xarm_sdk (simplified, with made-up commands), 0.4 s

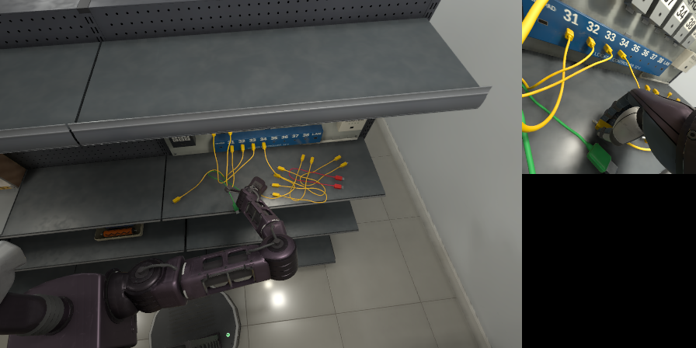R 385 -490 1065, 23 12 -97, 66 -75 7, 9, tips 14 27 105, 19 49 106, 3 49 105, -10 44 102, -23 44 92. Base. Camera -81 -396 2001, 48 -14 -87, -28 -96 -1
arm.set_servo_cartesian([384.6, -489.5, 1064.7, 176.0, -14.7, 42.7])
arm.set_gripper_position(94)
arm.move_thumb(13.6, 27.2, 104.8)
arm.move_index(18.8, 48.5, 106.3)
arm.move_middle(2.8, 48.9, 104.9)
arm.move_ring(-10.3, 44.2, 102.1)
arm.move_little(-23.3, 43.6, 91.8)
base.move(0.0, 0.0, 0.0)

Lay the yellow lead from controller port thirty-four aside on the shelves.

arm.set_servo_cartesian([383.1, -489.5, 1075.1, 176.2, -14.7, 42.6])
arm.set_gripper_position(0)
arm.move_thumb(14.4, 47.5, 97.7)
arm.move_index(17.0, 35.7, 101.0)
arm.move_middle(3.1, 44.8, 103.2)
arm.move_ring(-10.5, 41.2, 100.8)
arm.move_little(-23.3, 43.4, 91.8)
base.move(0.0, -0.1, 0.0)
